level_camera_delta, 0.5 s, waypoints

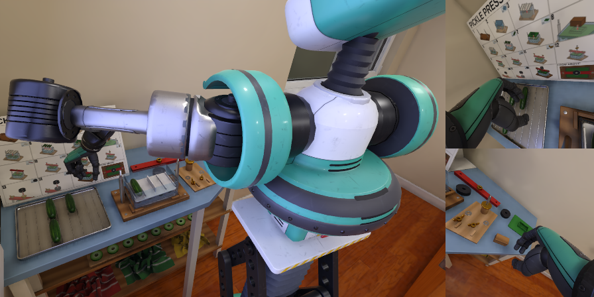R 175 565 913, 0 100 0, -58 0 81, 18, tips 15 30 125, 24 63 125, 6 63 126, -10 40 66, -21 39 60. L -373 584 670, 13 99 -8, 96 -14 -22, 35, tips 15 -22 124, 24 -72 126, 6 -71 126, -10 -40 66, -21 -39 60. Base. Camera 718, 8 52 85, 99 -15 0

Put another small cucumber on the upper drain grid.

R500500500500500500501t500499500m500501500r500500500l500500500 L462533491502434512501t500500500i500500500m500500500r500500500l500500499 B500500500
